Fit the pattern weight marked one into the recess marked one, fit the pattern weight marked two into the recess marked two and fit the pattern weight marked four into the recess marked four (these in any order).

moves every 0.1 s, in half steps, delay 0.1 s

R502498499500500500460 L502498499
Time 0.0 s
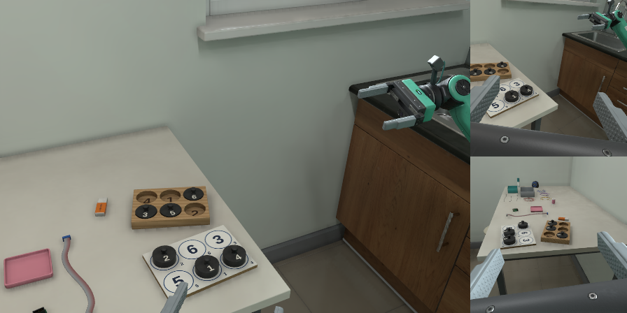C532 R582621494405511472471480593110e692670462 L502615349524514596597506476110e558656255

R495502492501500497460
R480508480503498493460
R460518464504494488460
R441528450505492482467
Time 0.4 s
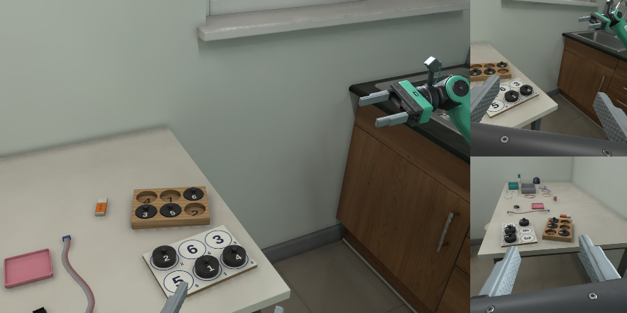C532 R579622491405515471469480593059e692670463 L502615349524514596597505476110e558656255

R428536442505492478500
R422538436505492475500
R423538433507490474500
R423536433507490474500
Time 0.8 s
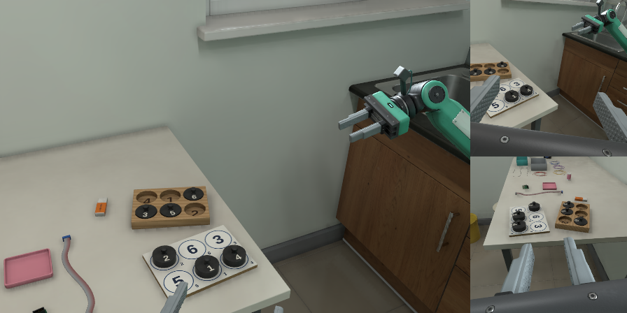C532 R564630479411531466460483590036e688664472 L502615349523514596597505476110e558656255

R423538433505490475500e433462563
R422538436506490477500e419466555
R422536436506492477500e407468548
R422536436507492474500e395474537
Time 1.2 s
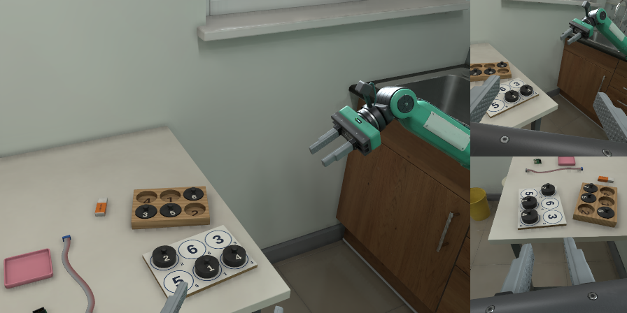C532 R547639465421548462450487586036e675656485 L502615349523514596597505476110e558656255

R425538437507490474500
R425538437505490475500
R425540437505490475500
R425542437505490475500
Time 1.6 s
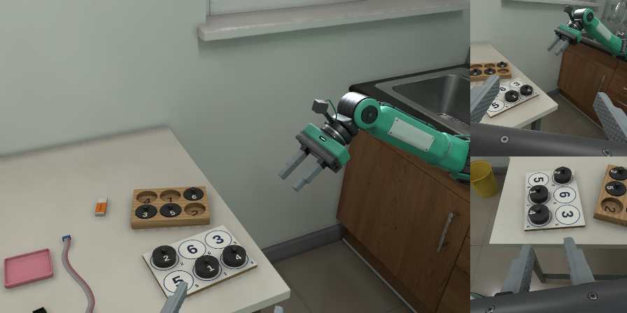C532 R531648451434563459442493581036e652652490 L502615349524514596597505476110e558656255

R429544439506492477500
R437546443506492480500
R453540457504494488500
R470530472501498494500
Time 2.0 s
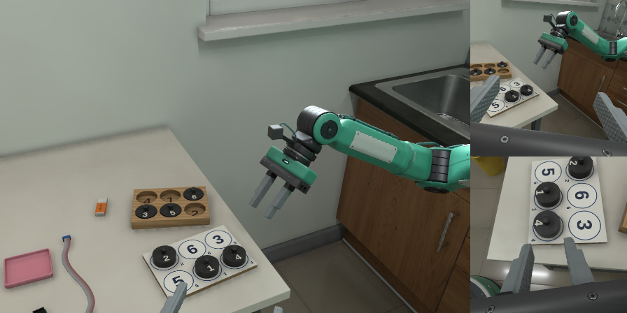C532 R516658439449575458436500577036e629654484 L502615349524514596597505476110e558656255

R487516487
R497504495
hold
hold
hold
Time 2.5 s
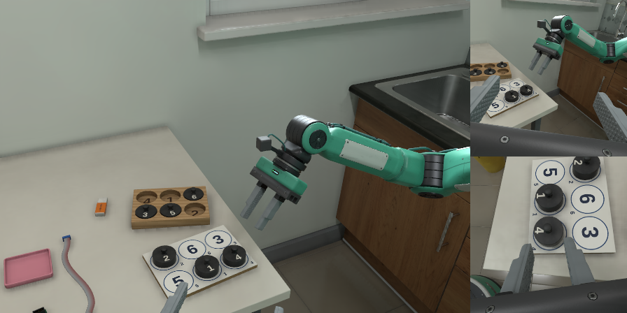C532 R513661437450576458436500577036e624655481 L502615349523514596597505476110e558656255

hold
R503496501
R504496499
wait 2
R500498500
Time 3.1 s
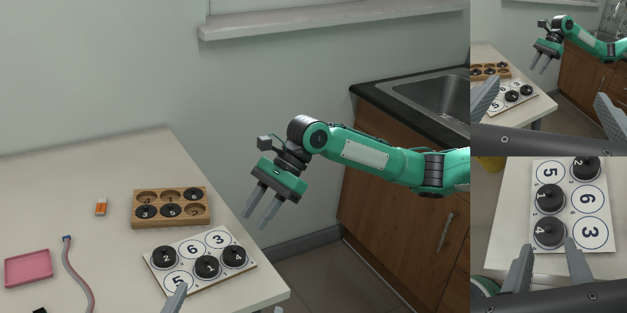C532 R513661436450575458436500577036e624655481 L502615349524514596597505476110e558656255

R494508494
R486520485
R477534476
R470542472
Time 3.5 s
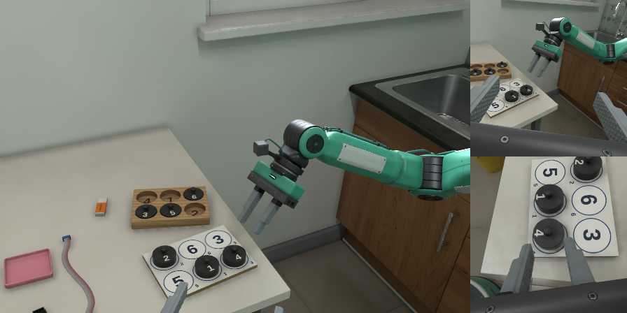C532 R511664435450575458436500577036e623656480 L502615349524514596597505476110e558656255

R471540474
R477532479
R486522485
R492514491
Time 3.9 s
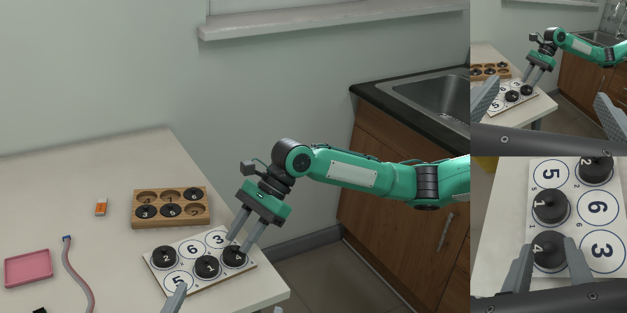C532 R505672430450576458436500577036e619659474 L502615349524514596597505476110e558656255

R497506495
hold
hold
R503498501500498500464
hold
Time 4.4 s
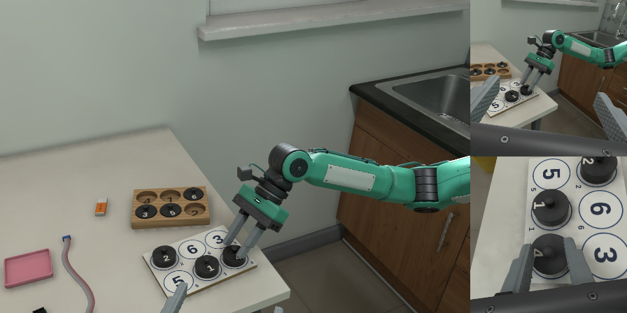C532 R504674429450575458436500577036e618660473 L502615349524514596597505476110e558656255

hold
hold
hold
hold
R502480499
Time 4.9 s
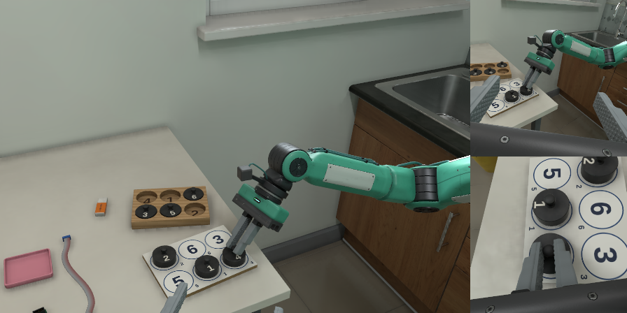C532 R504674429450576458435500576013e618660473 L502615349524514596597505476110e558656255

R500460500500502500500
R496430505501508502500
R487416513501514502500
R465428535500520500500
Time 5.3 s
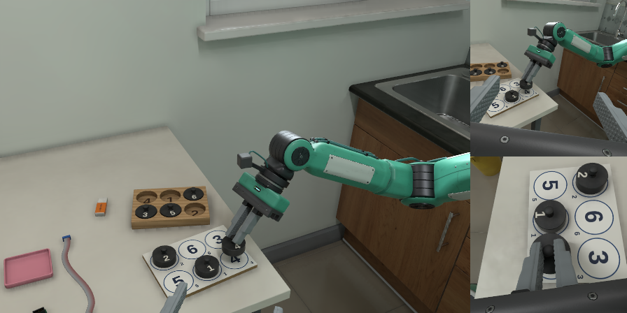C532 R504664430448576460439500579013e616658474 L502615349524514596597505476110e558656255

R441456555498526501500
R426484570498528501500e455474493
R421500573498528501500
R420506576501528502500
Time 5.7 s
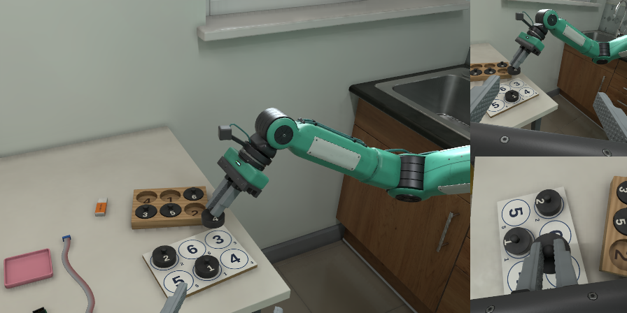C532 R490657442442576470454500589013e608653473 L502615349523514596597505476110e558656255

R421508573501528502500
R422508575501528502500
R424508574501528502500
R426506570501526502500e445458478
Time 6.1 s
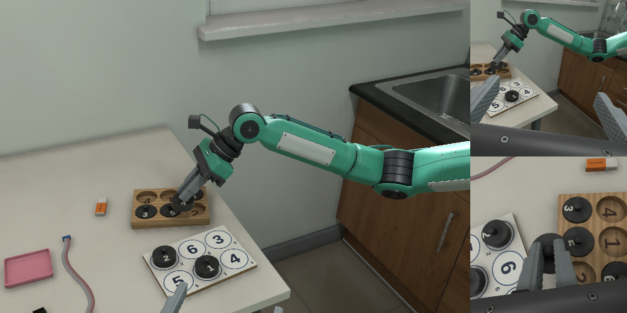C532 R473660457437576482472500596013e598647469 L502615349523514596597505476110e558656255

R436504563500524500500
R454502547501518502500
R473500527501510502500
R490500514
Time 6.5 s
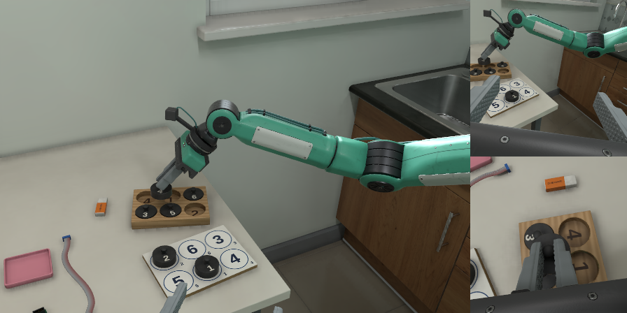C532 R460661469435576491487500599013e588640465 L502615349523514596597505476110e558656255

R499496506501502502500
hold
hold
R489500509
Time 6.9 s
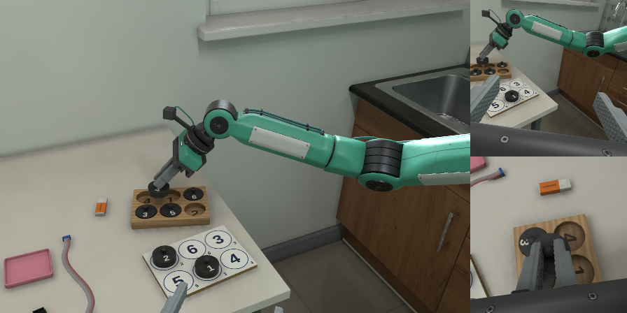C532 R459661470435575493488499599013e586639464 L502615349524514596597505476110e558656255

R475506521
R464516528
R462526530
R474526519
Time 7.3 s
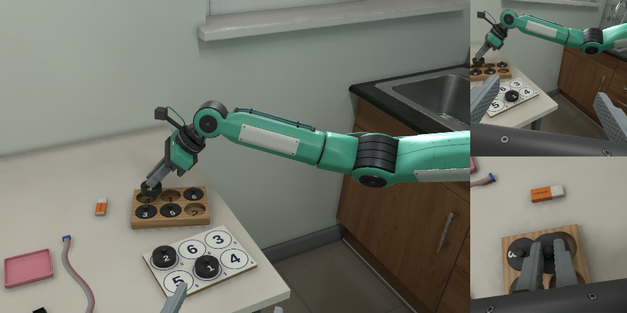C532 R453665475435576492488500599013e581634462 L502615349523514596597505476110e558656255

R491520508
R501510502
hold
R504496499
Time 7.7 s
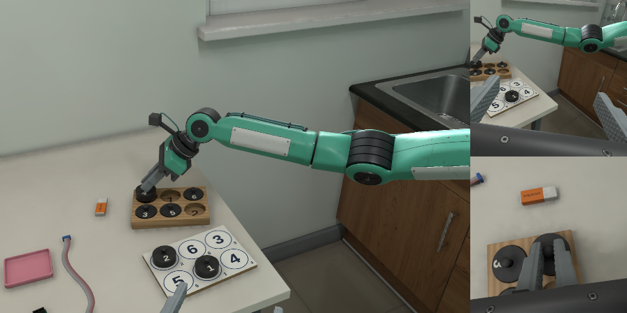C532 R450669477435575493488499599013e577630458 L502615349524514596597505476110e558656255

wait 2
R504500499
R504504499
R503508498
R503508498
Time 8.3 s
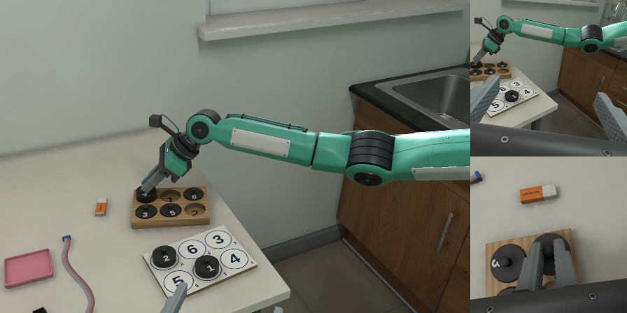C532 R450670477435575493488499599013e577630458 L502615349524514596597505476110e558656255

R504508499
R504512499
R503516501
R503520501499500498500
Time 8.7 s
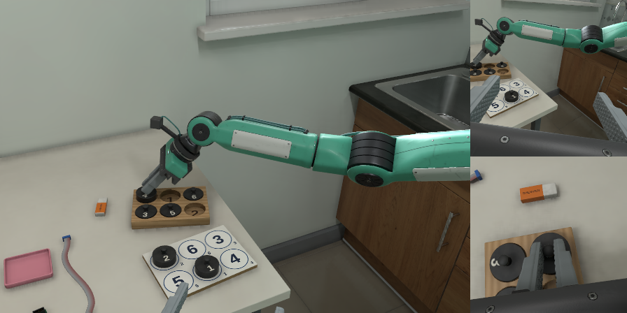C532 R451671476434575493488499599013e577631458 L503615349524514596597506476110e558656255

R499516498
R503506498
hold
R506506498
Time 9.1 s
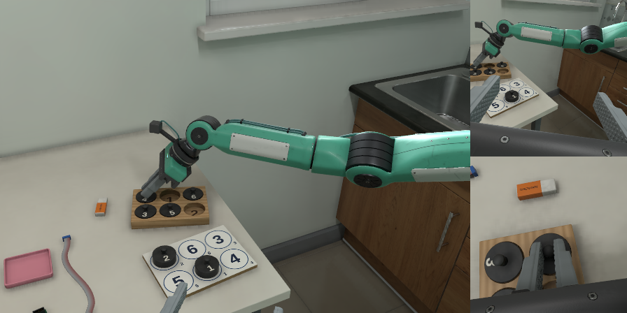C532 R450674477434575492488500599013e577630457 L502615349524514596597506476110e558656255

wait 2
R504502499500500500523
R503496501
hold
R503494498
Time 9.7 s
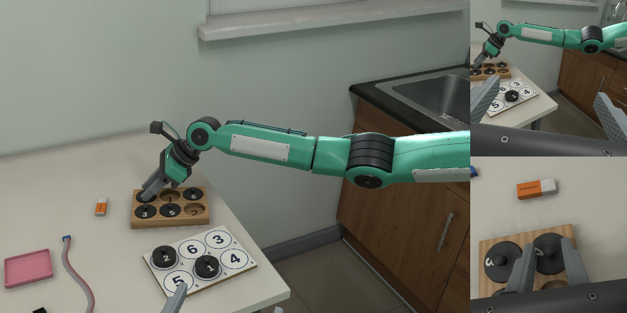C532 R450674477434575492488500599037e577631457 L502615349524514596597505476110e558656255

hold
hold
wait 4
R506496498
hold
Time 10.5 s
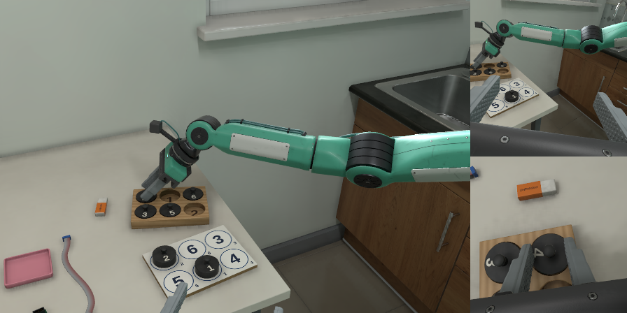C532 R450674477434575492488500599036e577631457 L502615349524514596597505476110e558656255

hold
hold
R506478498
R512456497500498500500
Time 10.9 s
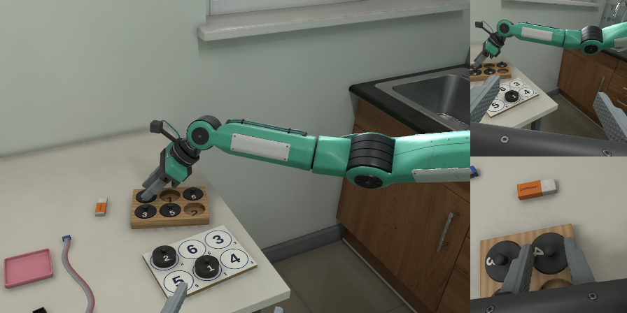C532 R450674477434575492488500599036e577631457 L502615349524514596597505476110e558656255

R525430491501488497500
R536420479502480496500e516492532
R553432453503474493500
R571460430503472493500
